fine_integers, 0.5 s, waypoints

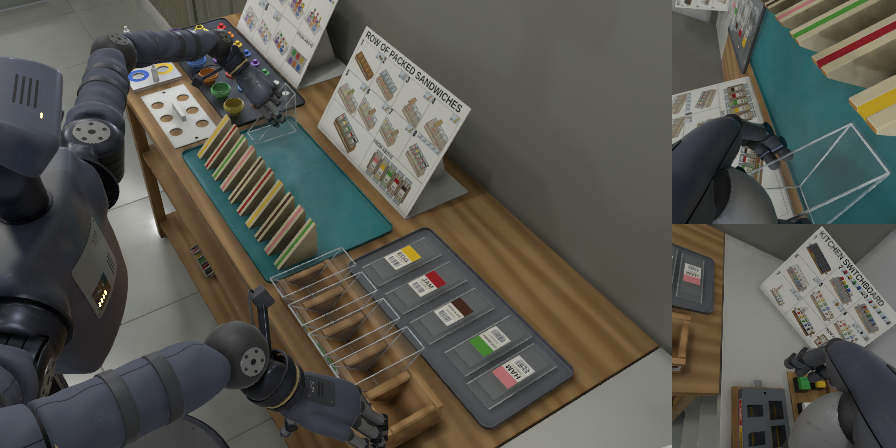R 493 -274 303, 0 0 -100, 100 0 0, 96, tips 15 -12 123, 21 106 124, 4 106 125, -13 107 122, -28 104 102. L 342 735 82, 43 25 -87, -50 87 0, 53, tips 15 -13 124, 24 -81 125, 6 -81 125, -9 -40 58, -21 -40 53. Base. Camera 492 -704 1111, 1 71 -71, 100 -1 0
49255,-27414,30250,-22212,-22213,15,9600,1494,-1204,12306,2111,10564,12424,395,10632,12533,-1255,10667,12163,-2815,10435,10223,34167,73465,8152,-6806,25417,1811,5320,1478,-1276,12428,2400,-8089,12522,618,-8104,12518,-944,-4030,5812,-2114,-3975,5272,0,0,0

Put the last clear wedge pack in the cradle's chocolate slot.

49226,-27473,30253,-22211,-22213,2,9600,1492,-1200,12307,2113,10562,12425,393,10631,12533,-1256,10666,12164,-2816,10434,10224,35576,69351,19216,-6910,25760,1670,3830,1587,-2698,12251,2346,-7312,12455,654,-7321,12324,-1044,-4152,5691,-2134,-4140,5112,1,2,1
